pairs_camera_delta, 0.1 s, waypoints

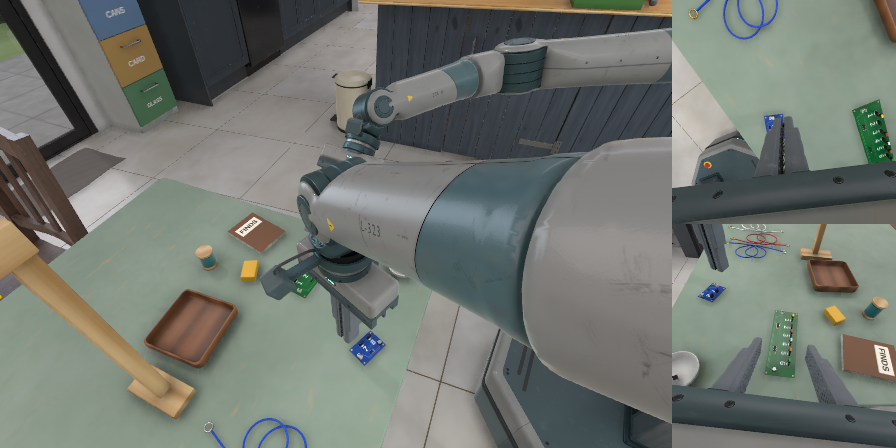R -18 18 677, -36 93 3, -85 -34 40, 66. L 18 159 516, 5 70 71, -69 -50 53, 3. Camera 544, -5 -71 -71

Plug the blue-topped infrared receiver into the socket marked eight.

R: position x=-1 y=-26 z=-25 rotation rx=-0.2 ry=+0.2 rz=+0.2 | L: position x=+5 y=+9 z=-4 rotation rx=-0.3 ry=+1.1 rz=+0.6 grip=-3
